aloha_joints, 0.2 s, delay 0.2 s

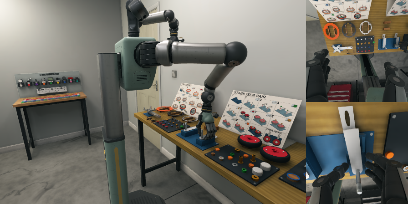R joints 91 39 -125 113 -63 -8 -118, 396 -232 49, -10 -7 -99, 15 -99 5, 38, tips 0 -29 144, 23 29 146, 0 26 147, -23 27 147. L joints -19 147 51 110 -82 54 -121, 431 225 528, 0 0 -100, 0 -100 0, 126, tips 0 76 145, 23 -74 147, 0 -74 147, -23 -74 147. Torso joints 867. Base. Camera -208 -980 495, 34 91 -24, 93 -36 -3
[-0.333, 2.560, 0.890, 1.912, -1.435, 0.944, -2.106, 1.00, 0.000, 0.076, 0.145, 0.023, -0.074, 0.147, 0.000, -0.074, 0.147, -0.023, -0.074, 0.147, 1.589, 0.689, -2.184, 1.976, -1.102, -0.139, -2.056, 0.30, 0.000, -0.029, 0.144, 0.023, 0.029, 0.146, 0.000, 0.026, 0.147, -0.023, 0.027, 0.147, 0.867, 0.000, 0.000, 0.000]

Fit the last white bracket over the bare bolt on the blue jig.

[-0.333, 2.559, 0.890, 1.913, -1.436, 0.944, -2.106, 1.00, 0.000, 0.076, 0.145, 0.023, -0.074, 0.147, 0.000, -0.074, 0.147, -0.023, -0.074, 0.147, 1.593, 0.709, -2.189, 1.971, -1.099, -0.136, -2.079, 0.30, 0.000, -0.028, 0.144, 0.023, 0.028, 0.146, 0.000, 0.027, 0.147, -0.023, 0.027, 0.147, 0.867, 0.000, 0.000, 0.000]
